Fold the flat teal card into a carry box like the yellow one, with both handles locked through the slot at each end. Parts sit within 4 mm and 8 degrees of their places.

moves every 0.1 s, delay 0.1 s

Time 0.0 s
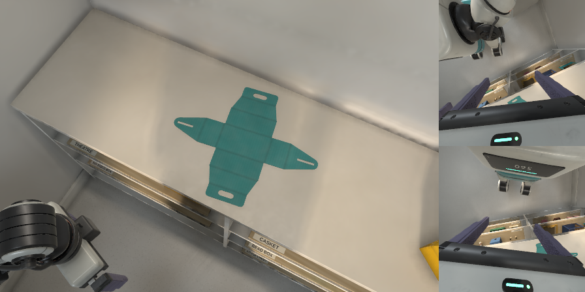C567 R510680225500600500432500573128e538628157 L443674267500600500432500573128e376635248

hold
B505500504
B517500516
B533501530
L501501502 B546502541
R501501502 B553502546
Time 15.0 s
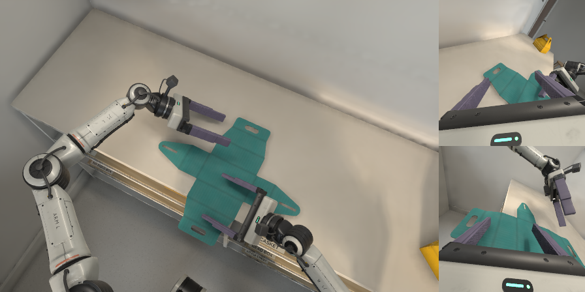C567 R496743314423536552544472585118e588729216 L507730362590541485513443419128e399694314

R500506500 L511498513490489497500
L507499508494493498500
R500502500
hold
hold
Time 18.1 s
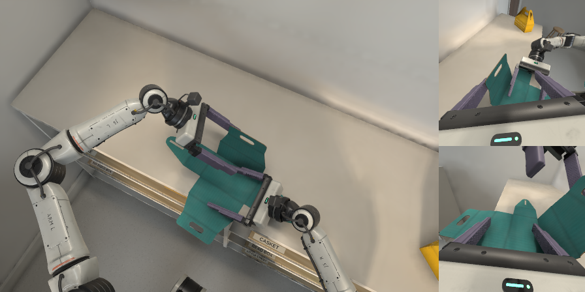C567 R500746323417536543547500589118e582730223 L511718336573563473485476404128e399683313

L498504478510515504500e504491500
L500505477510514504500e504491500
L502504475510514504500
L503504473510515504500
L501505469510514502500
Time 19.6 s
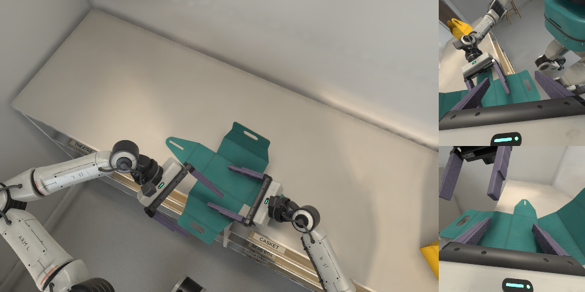C567 R500746323417536544547500588118e582730223 L489730297566566462433528431128e375693297

hold
hold
L500500501500500500500
R500504499499500499460 L495508498501503497500
R500500499499500499460 L485522493503508492500
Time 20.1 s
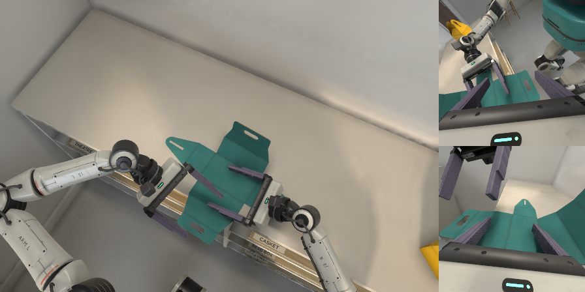C567 R500746322417536543547500589118e582730223 L489731297565565461432529433128e375693296

R504497505499501498460 L482532491505511489500
R512497515499504499500 L486533495507511488500
R516498519500506500460 L495531502507510488500
R515500518501506500460 L505528511507509489500
R510502513501504500467 L513519521506507492500
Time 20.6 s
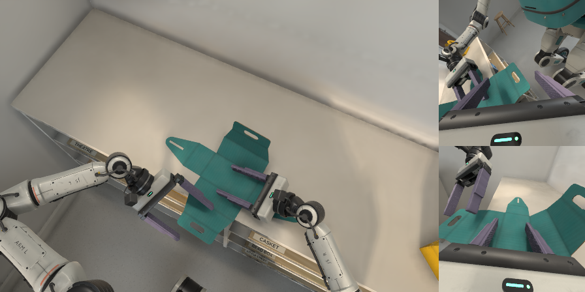C567 R506746329421538549553500585056e582728225 L484748296571554455429551450128e371696292

R505507506 L519505531
R501508501e499503499 L518485529e519493521
Re499502499 L510465516500499500500e507491507
L504453508500498500500
L504452507499497501500
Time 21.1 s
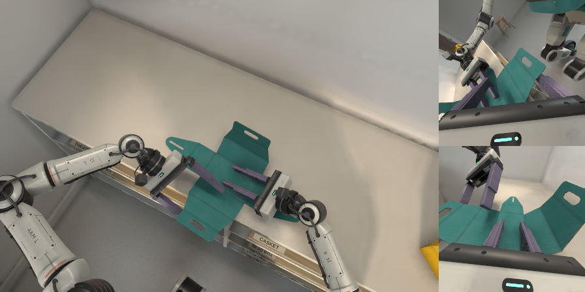C567 R507746331422536550554500584044e581728225 L491737307572553455430554453128e378693300

L509455514499495503500
L514460523500493506500
L519469528500491508500
L524479531500488509500e524479517
L528488529499486510500
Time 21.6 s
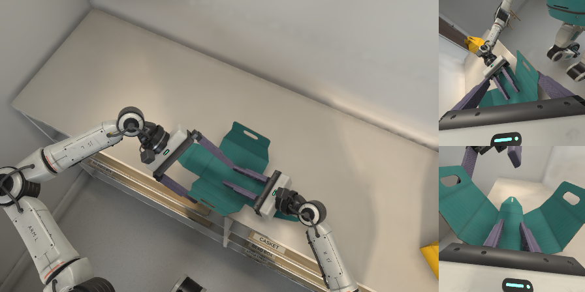C567 R507746331422536551554500584044e581729225 L499718319570562465432545443128e387686307

L531494524499485510500
L536498519499485509500
L541497517500484508500
L541498521502485505500
L536499530505488499500e526487507
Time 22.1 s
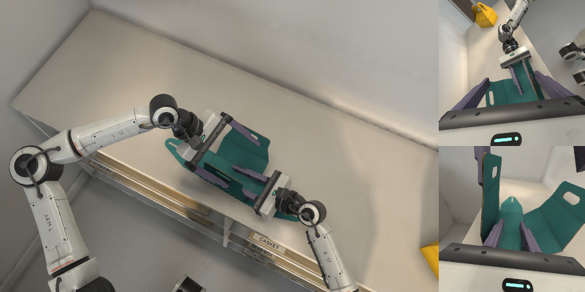C567 R507746331422536551554500584044e581729225 L520715330567573484444535425128e405675314

L529508534505492496500
L522518531503496498500
L514523522498498502500
L506516511491499506500
L501508503487499509500
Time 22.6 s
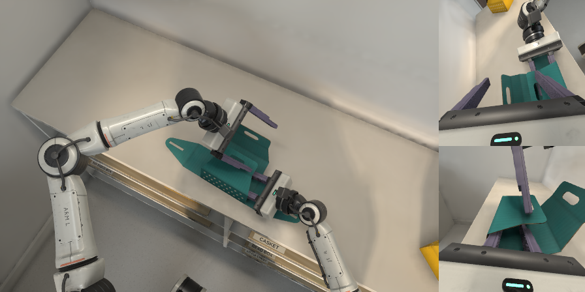C567 R507746331421536550554500584043e581729225 L530722343566574487448532420128e419675318

L500505500486500510500
L496501493486500510500
L491496484486500510500
L490494484490500508500
L495497492496500504500
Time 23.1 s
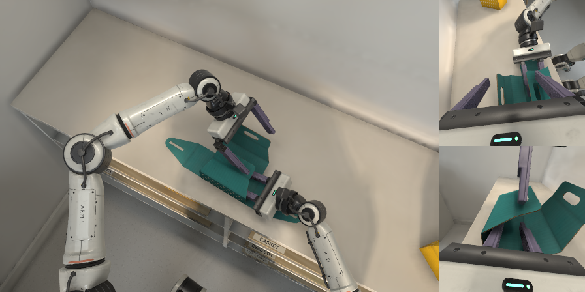C567 R507746331422536550554500584044e581729225 L527722338551580468445501416128e430674319

hold
L500501501500500500500
hold
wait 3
L501502501
hold
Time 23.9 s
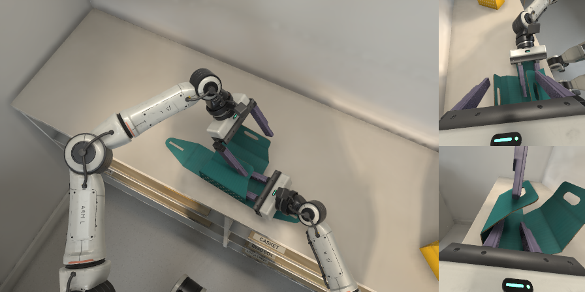C567 R507746331422536551554500584044e581729225 L527722338550580467445500416128e430674319

hold
hold
L490497485500499501460e482492496
L479495472501499502460e466489493
L469498476501499502460e461494492
L463504489501500502500
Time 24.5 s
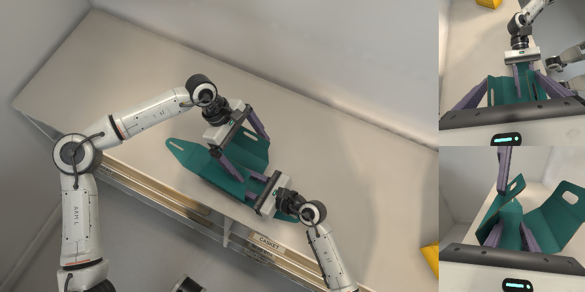C567 R507746331422536550554500584044e581729225 L521720330550581469447500415128e418671317

L459504502500501501460
L461503510499501501460
L475502510499500501460
L492502504500500501460
L499501501500501501462
